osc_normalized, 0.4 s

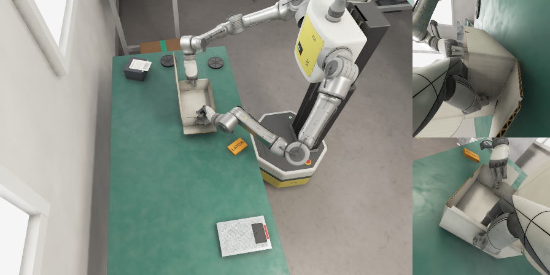R 661 -128 50, 0 -1 -100, 5 100 -1, 0, tips 16 38 134, 19 57 133, 7 49 67, -11 46 60. L 679 122 44, 72 -15 -68, 10 99 -12, 0, tips 17 -43 134, 18 -56 135, 7 -49 68, -11 -47 60. Base. Camera 788 1030 1296, -9 -53 -84, -99 16 1

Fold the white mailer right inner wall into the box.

[-0.006, -0.010, -0.006, 0.006, 0.004, 0.001, 1.00, -0.007, -0.060, 0.026, -0.013, 0.056, 0.026, 0.000, 0.000, 0.000, 0.000, 0.000, 0.000, 0.024, -0.003, -0.038, 0.000, 0.000, 0.000, 1.00, -0.008, 0.053, 0.027, -0.015, -0.060, 0.036, 0.000, 0.000, 0.000, 0.000, 0.000, 0.000, 0.000, 0.000, 0.000]
